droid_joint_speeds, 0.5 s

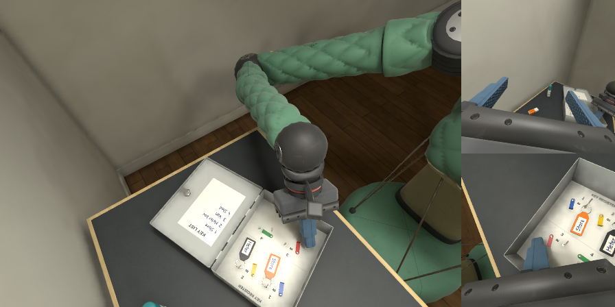R joints 50 52 -45 134 -100 80 -1, 593 -123 25, 17 52 -84, 95 -32 0, 0. L joints 47 50 -18 120 -93 47 -12, 752 225 318, 59 -80 -7, -81 -58 -13, 110. Torso joints 467. Camera 786 -56 576, -26 -51 -82, -84 53 -6

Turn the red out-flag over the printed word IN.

[-0.01, 0.02, 0.02, -0.07, 0.03, -0.02, -0.09, 1.00, 0.00, 0.00, 0.00, 0.00, 0.00, 0.00, 0.00, 0.00, 0.000]
